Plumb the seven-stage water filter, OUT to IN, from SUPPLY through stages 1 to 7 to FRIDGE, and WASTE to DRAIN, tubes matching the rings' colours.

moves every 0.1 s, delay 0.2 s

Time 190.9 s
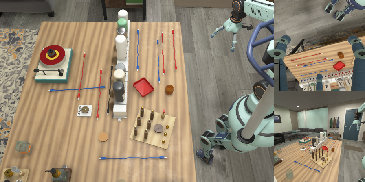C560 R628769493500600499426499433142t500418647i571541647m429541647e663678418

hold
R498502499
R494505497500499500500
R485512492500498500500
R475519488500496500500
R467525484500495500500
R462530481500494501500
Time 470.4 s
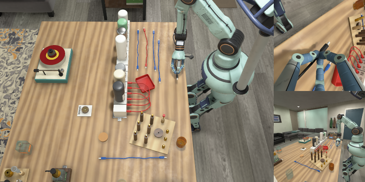C560 R568847486496574433411467468000t500493646i503502643m493506647e569713523

R489508458t500532474i470482467m539475456
R489508458500499501500t500534471i467480462m542474450
R490508457500498501500
R491509459
R492509463499499500500
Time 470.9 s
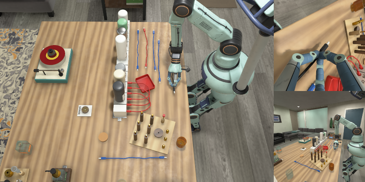C560 R561852463498575433412467465000t500493646i502502642m494506647e559718504

R495508467
R498508470
R499508473500500501500t500532473i469481465m540475454
R500508476t500530477i472483471m537476460
R500507478t500525483i477486479m533479470
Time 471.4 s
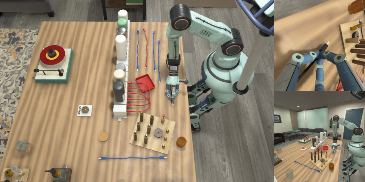C560 R558857444500574433413467463000t500493646i502502642m494506647e555723487

R499505482t500520488i483489486m527483478
R499504488t500517490i486491489m524484482
R500502493m524484481
hold
hold
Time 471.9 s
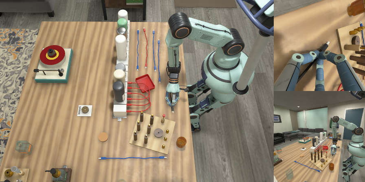C560 R558860433500574433413466463000t500493646i502502642m493506647e554726477

hold
hold
Rt500514491i489493491m521486484
Rt500498497i503501499m504496493
Rt500480500i520511503m485507498
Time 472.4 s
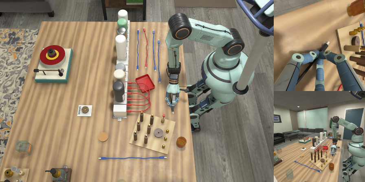C560 R558860433499574433413466463000t500493646i503502643m493506648e554727476

Rt500475501i526515504m478511499
Rt500475501m476512501
Rt500479502m485508502
Rt500481502m491504501
Rt500483503m492503502
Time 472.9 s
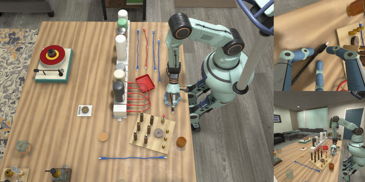C560 R558860432499574433413466463040t500475644i526515646m476515645e554726476

Rt500483504
R501504500t500483504m492502502
R501503500t500482505m492502502
R501502500t500481505m491502502
R502498501
R502493503t500482504m493501501
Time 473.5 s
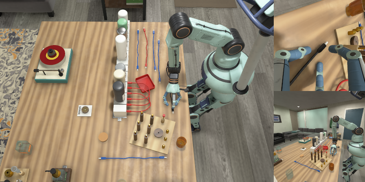C560 R558859433499574433413466463050t500469644i529517647m472517646e554725476

R500486509t500491502i499499500m499499500
R497478518500501500500t500512498i491495498m512494497
R494473528500503500500t500530492i477487490m528486489
R491471536500503500500t500505498i501501500m503500499
R487473542500503500500t500499500m495504502
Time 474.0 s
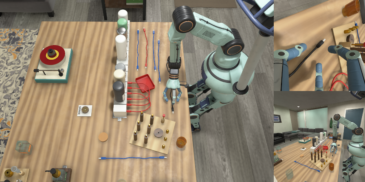C560 R557851438499574433413466464051t500462647i526515646m471516646e558719481

R482478544500503500500i514508505
R477483546500503499500t500498501
R475487546500503499500
R475491547500504500500
R475493547500504500500
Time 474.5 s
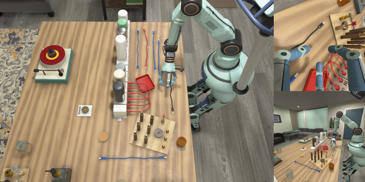C560 R547839462495574433411467470051t500466646i529517647m471517647e567707498

R476496547501504500500
R476498548501504500500
R477499550500503500500
R478502551500503500500
R480505551
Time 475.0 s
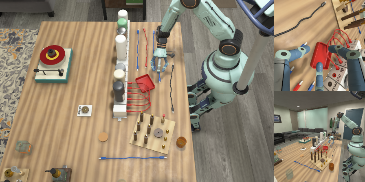C560 R534836488490574434409466476052t500466646i529517647m471517647e570708512

R481507550501502500500
R481508549
R482509548500502500500
R484513541
R487517531
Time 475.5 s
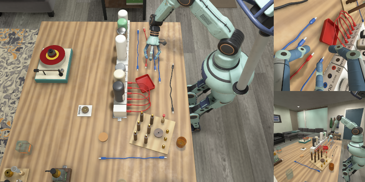C560 R523839515488574434408467479052t500466646i529517647m471517647e568717527

R491520518501501501500
R495521506501502501500
R498518499
R499513497
R499507498
